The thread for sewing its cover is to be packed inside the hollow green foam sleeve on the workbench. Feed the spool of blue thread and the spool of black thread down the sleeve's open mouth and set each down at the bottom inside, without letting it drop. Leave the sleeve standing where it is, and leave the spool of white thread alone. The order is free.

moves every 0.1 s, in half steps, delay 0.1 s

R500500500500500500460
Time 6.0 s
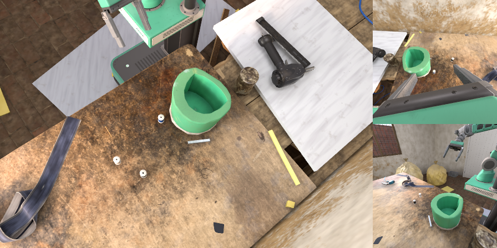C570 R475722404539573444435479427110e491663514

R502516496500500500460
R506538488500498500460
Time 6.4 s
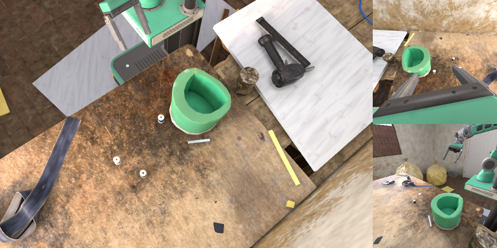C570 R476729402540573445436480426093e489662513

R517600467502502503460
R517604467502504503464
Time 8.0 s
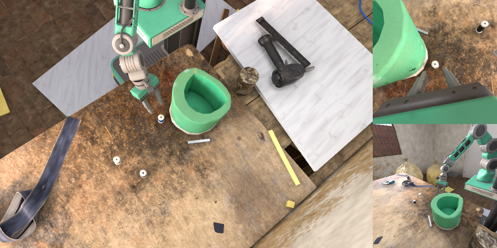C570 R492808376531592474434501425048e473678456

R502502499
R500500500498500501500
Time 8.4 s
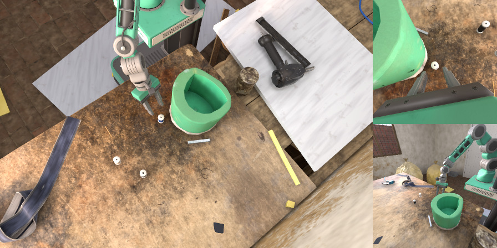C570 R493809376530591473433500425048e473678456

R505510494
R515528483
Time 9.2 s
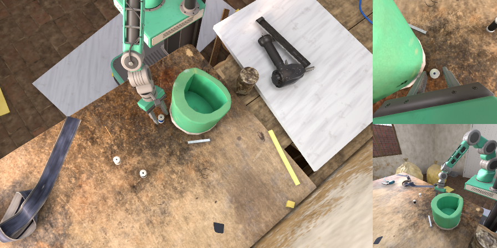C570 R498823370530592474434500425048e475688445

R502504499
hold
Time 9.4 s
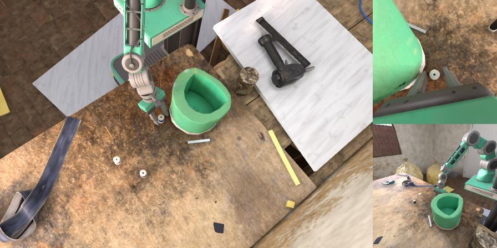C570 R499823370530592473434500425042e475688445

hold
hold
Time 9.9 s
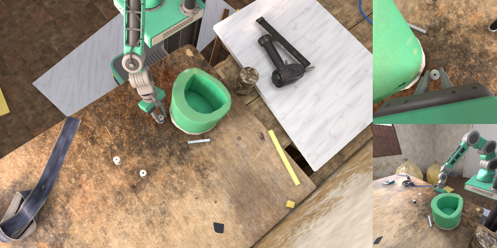C570 R498823370530592473434500425027e475688445

R499446498
R494416499
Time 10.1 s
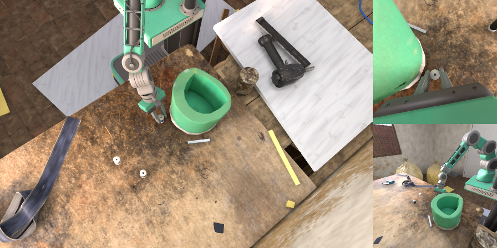C570 R498819370530591473433500425027e475685448

R492402499501498502500
R490392497502496503500
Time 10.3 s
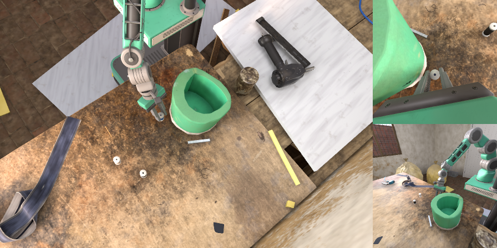C570 R498807369530592473434499425027e475680453

R489390499505494504504
R496392501505492504500
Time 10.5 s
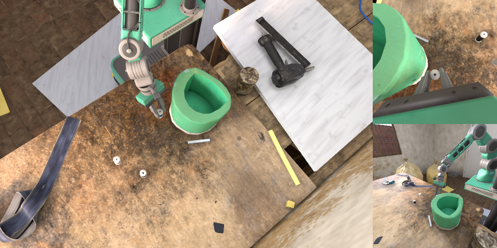C570 R497799369529592474435499424027e475675459

R505396504505492504500
R520410507505494504500
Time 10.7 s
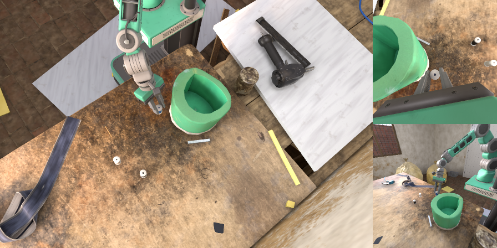C570 R497787369529593476437500422027e476672463

R534422512504494505500
R551440517504492505500
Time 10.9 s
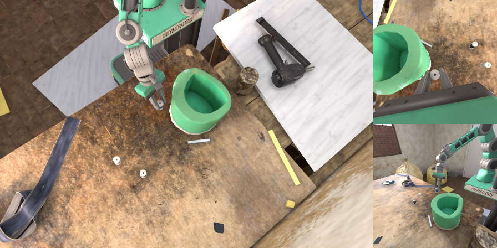C570 R499778370528594478438500421027e477670467

R564452521504492505500
R578470526505494504500
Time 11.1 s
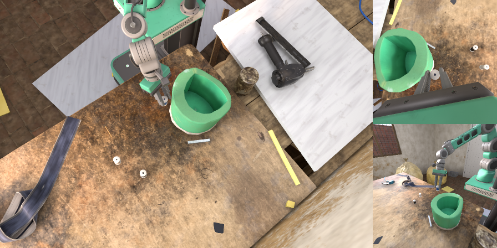C570 R505772372527594480441499420027e479668469

R589484530505494504500
R597496534502492503500
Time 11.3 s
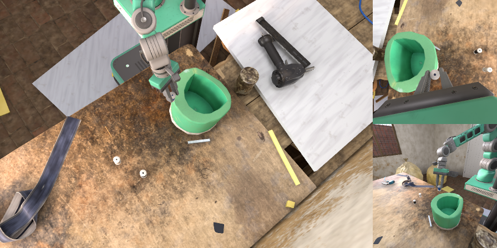C570 R516769376525595483443500418027e482668471

R600504534502492503500
R593518532502494503500
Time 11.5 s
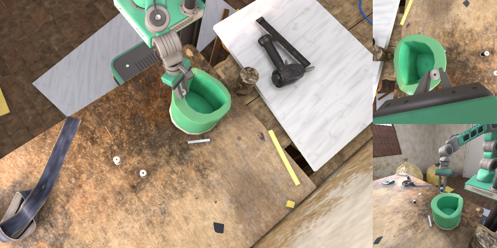C570 R527770380524596484445500416027e485668472

R584536527
R563554520500498500500
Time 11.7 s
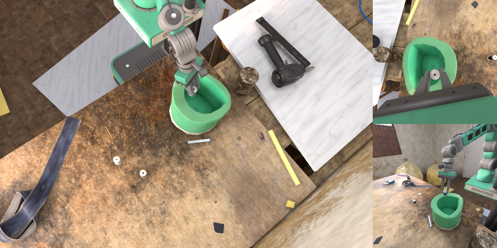C570 R536773382523596485446500416027e489669471

R545564516
R529560511
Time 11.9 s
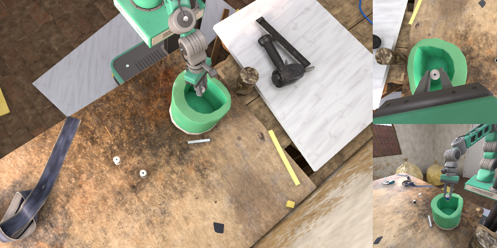C570 R540778384523596485447500415027e491670468

R515550506500500500500
R505528504
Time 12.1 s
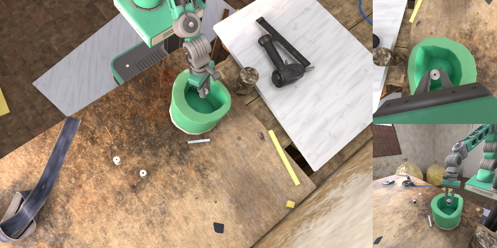C570 R543784385523596485447500415027e493672466

hold
R500500500
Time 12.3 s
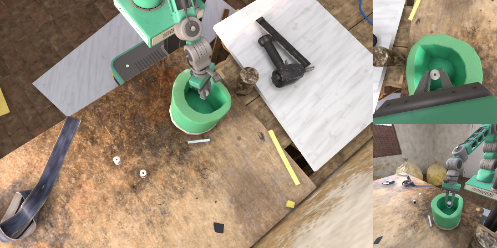C570 R543787385523596485447500415027e493672466

hold
R500504500
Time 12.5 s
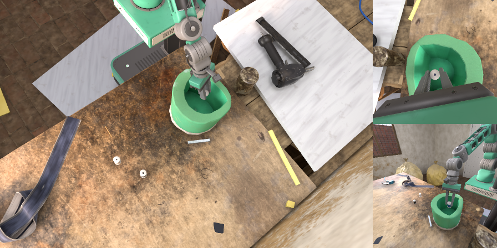C570 R543787385523596485447500415027e493672466

R500522500
R500546500
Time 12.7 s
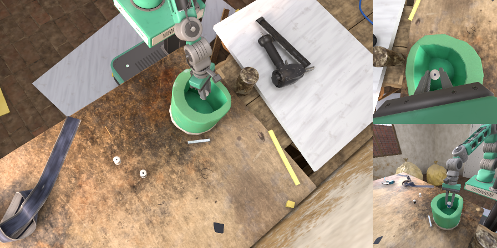C570 R543789385523596485447500415027e494673465

R500570500
R498580501
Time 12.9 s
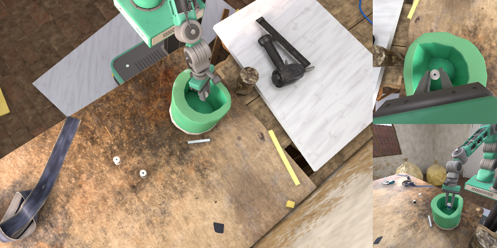C570 R543796385523596486447500415027e495675462

R498578501
R500570500
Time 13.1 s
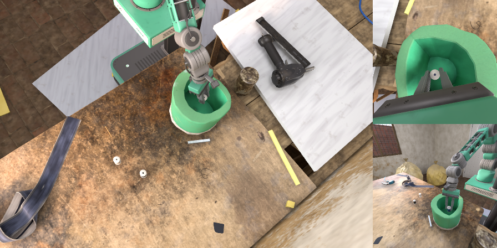C570 R543802385523596486447500415027e496678458

R500558500
R500548500
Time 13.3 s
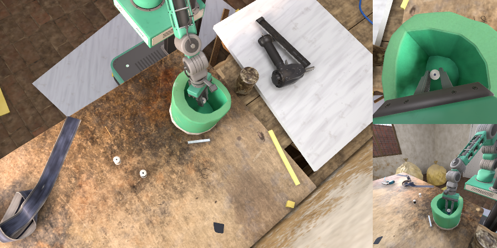C570 R543809385523596486447500415027e498681455

R500536500
R500526500
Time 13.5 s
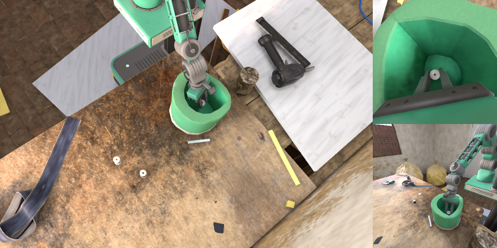C570 R543814385523596486447500415027e499683453

R500512500
hold
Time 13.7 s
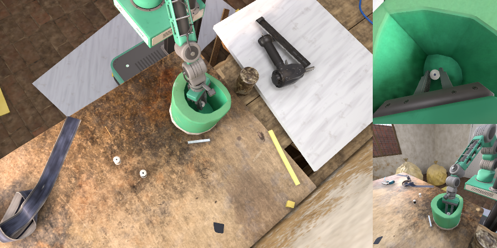C570 R543816385523596485447500415027e499684453

hold
R500502500500500500521
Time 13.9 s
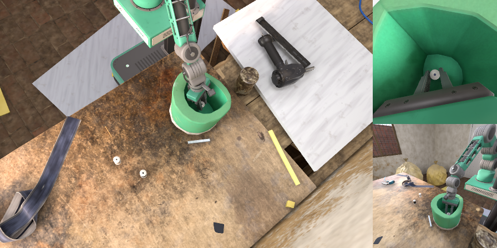C570 R543817385523596485447500415027e499684453

hold
hold
hold
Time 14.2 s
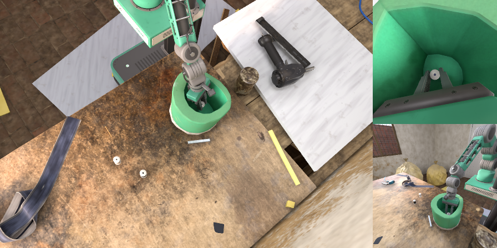C570 R543817385523596485447500415027e499684453

hold
hold
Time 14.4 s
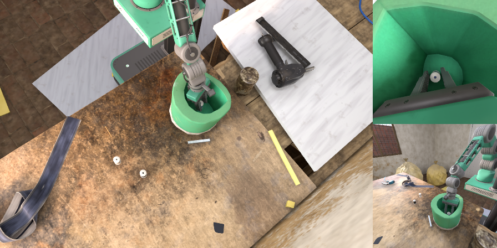C570 R543817385523596485447500415045e499684453

hold
hold
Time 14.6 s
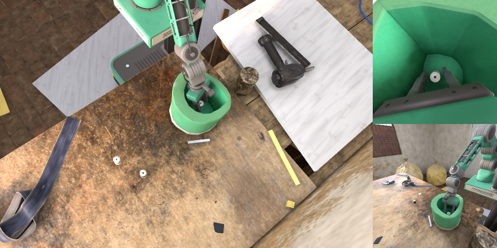C570 R543817385523596485447500415048e499684453

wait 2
R500472500
R500444500
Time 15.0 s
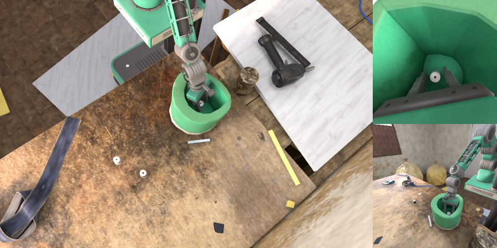C570 R543815385523596485447500415048e499683454

R497416500
R496402498
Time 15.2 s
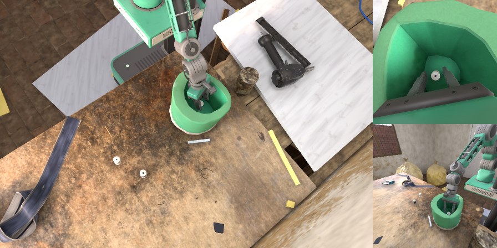C570 R543807385523596485447500415048e497679457

R494392492
R486392485500502500500
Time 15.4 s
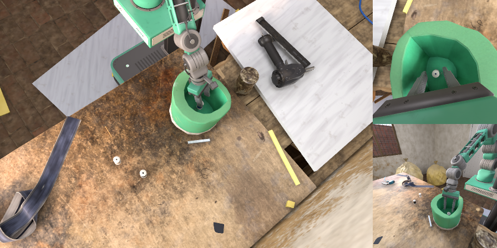C570 R542795384523596485447500415048e494675462

R472402474502506499500
R461420462500508497500
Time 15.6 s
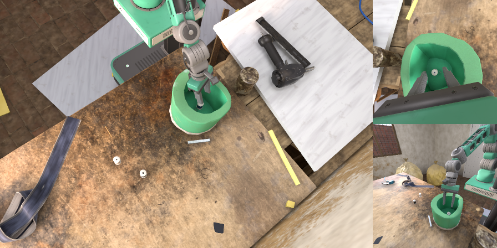C570 R540785382524596484445500416048e492672466

R444444447498510497500
R431466437496514495500
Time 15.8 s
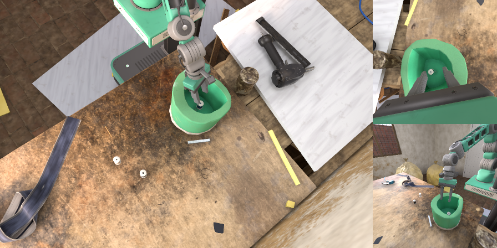C570 R534778377524595483442500418048e489671466

R421486427496516495500
R417500422495518494500
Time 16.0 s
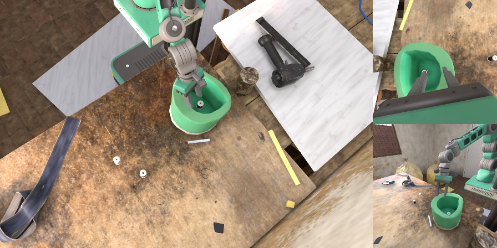C570 R526776369525595480437500422048e486672463

R417508422495518494500
R419514424494518495500
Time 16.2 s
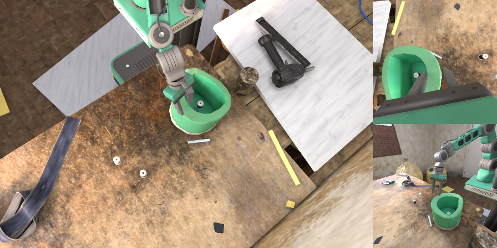C570 R517777361526594477433501426048e484674459

R419520421494518495500
R422526421494516495500
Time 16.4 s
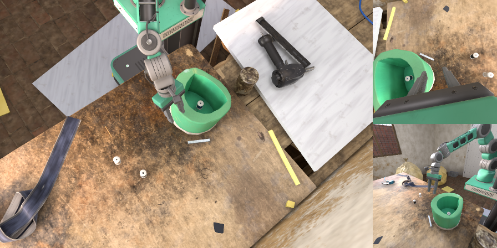C570 R509779353526593473428501431048e481678454

R422536421494518495500
R424542424492518496500
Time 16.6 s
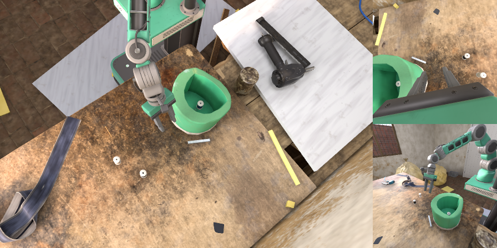C570 R500782344526592470424501435048e477682448

R428550426492518496500
R432556428492518496500
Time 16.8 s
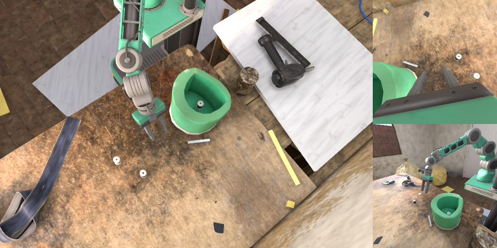C570 R492787336526591466420501440048e474687443

R435560429492516496500
R439562431493514498500
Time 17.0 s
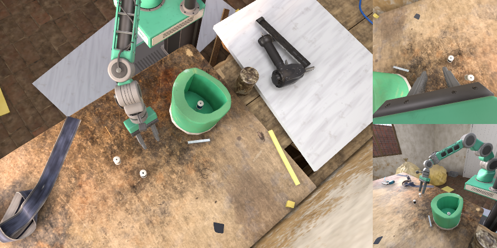C570 R486794329525589463417501445048e471694438

R448562436494510499500
R465560444
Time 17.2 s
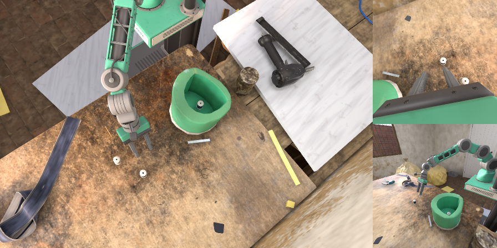C570 R480800322524589461414501448048e468703433

R480554457497502500500
R494544469
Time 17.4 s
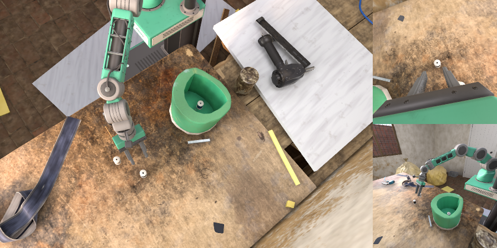C570 R477806317524589460414500449048e467711429

R503526485
hold
